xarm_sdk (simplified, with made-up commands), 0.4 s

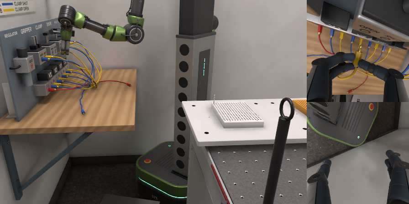R 5 -217 624, 37 16 -92, 78 48 40, 126, tips 0 -75 146, 12 74 147, -12 74 147. L 380 536 1073, 28 3 -96, 78 -59 21, 3, tips 0 9 126, 12 -13 131, -12 -10 131. Base. Camera -884 1323 1346, 59 -72 -37, -77 -63 -1
right.set_servo_cartesian([5.0, -217.1, 623.8, 156.5, 2.9, 120.3])
right.set_gripper_position(850)
right.move_thumb(0.0, -74.9, 145.6)
right.move_index(11.5, 73.7, 146.7)
right.move_middle(-11.5, 73.7, 146.7)
left.set_servo_cartesian([380.2, 536.3, 1073.5, 167.7, -10.7, 55.3])
left.set_gripper_position(21)
left.move_thumb(0.0, 8.5, 126.1)
left.move_index(11.5, -13.1, 131.2)
left.move_middle(-11.5, -10.4, 130.9)
base.move(0.0, 0.0, 0.0)

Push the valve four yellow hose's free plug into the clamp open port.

right.set_servo_cartesian([5.4, -216.8, 623.9, 156.5, 2.9, 120.3])
right.move_thumb(0.0, -74.8, 145.6)
right.move_index(11.5, 73.6, 146.8)
right.move_middle(-11.5, 73.6, 146.8)
left.set_servo_cartesian([403.1, 557.9, 1073.2, 167.2, -11.6, 55.9])
left.set_gripper_position(0)
left.move_thumb(0.0, -2.6, 119.0)
left.move_index(11.5, 0.9, 123.2)
left.move_middle(-11.5, 0.9, 123.5)
base.move(0.2, 0.2, 0.0)
